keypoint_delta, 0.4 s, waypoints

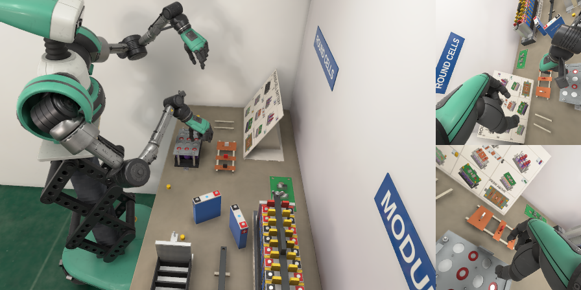R -59 866 1045, -1 100 3, 100 1 -6, 37, tips 15 10 125, 15 81 125, 6 43 74, -10 40 66, -22 39 60. L -72 595 1204, 19 97 17, -66 0 76, 24, tips 15 -20 125, 15 -74 126, 7 -44 74, -10 -40 66, -21 -39 59. Base. Camera 1785, 1 65 76, 100 -1 0

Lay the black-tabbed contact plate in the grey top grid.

R576536455513501492490500494t500508500i501490500m500500499r500500499l501500499 L500500500503500497497500503t500500500i500500500m500501499r500499500l501500500 B500500500
